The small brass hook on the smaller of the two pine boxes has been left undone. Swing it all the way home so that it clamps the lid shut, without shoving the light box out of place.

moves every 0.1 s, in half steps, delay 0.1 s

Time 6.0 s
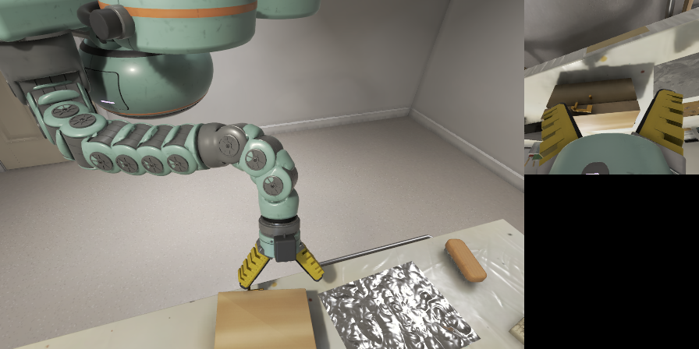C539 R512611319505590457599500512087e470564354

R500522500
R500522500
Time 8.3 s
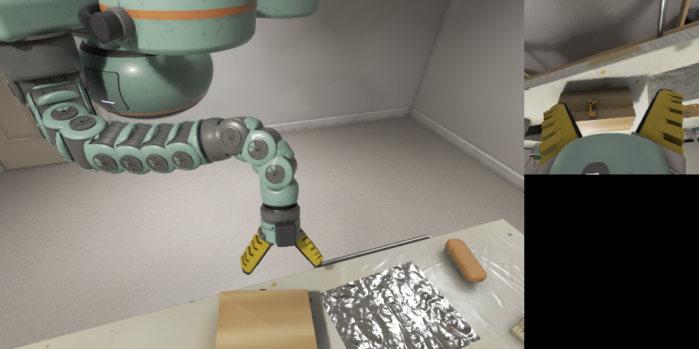C539 R512608327506590457599500513087e470565358

R493438539e492440507
R497460527e498464507
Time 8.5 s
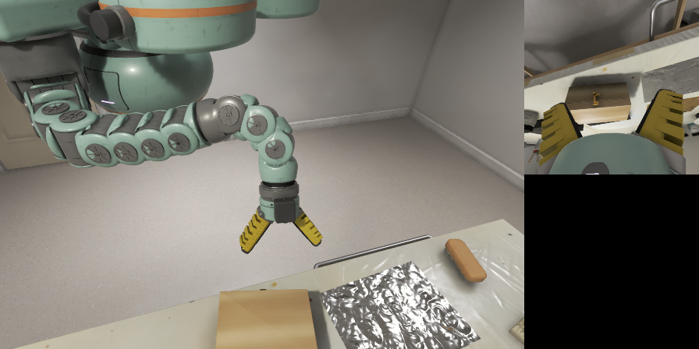C539 R512602331506590457599500513087e469558360

R498478518
hold
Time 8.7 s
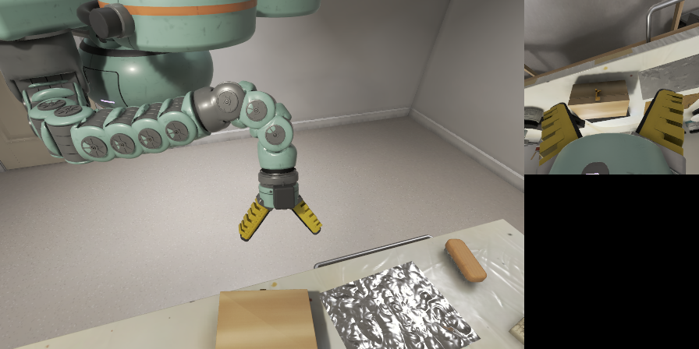C539 R512597334506590457599500513087e468554361

R499498503
hold
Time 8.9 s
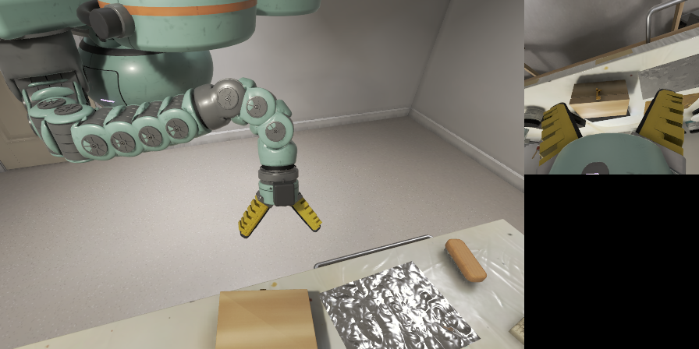C539 R511596335505590457599500512087e468554362

hold
hold
